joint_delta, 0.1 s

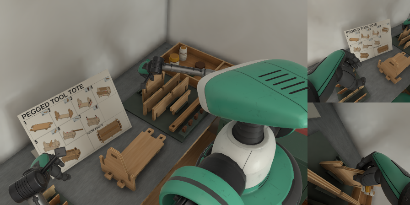R joints 50 46 -50 77 21 -67 21, 613 -405 139, -2 -50 -87, 100 -3 0, 5, tips 16 38 126, 21 57 123, 4 58 126, -13 59 122, -28 71 109. L joints 21 40 13 113 75 -96 16, 438 270 317, -13 -48 -87, -97 26 1, 34, tips 15 -23 124, 21 -71 125, 4 -71 125, -12 -72 122, -27 -74 109. Torso joints 357. Base. Camera -97 543 1131, 42 -58 -70, -81 -59 0

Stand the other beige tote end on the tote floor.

R506505505510506489494495t502533485i499485493m500489495r500499500l500501500 L500500501500500500500499t500500500i500500500m500500500r500500500l500501500 B500500500
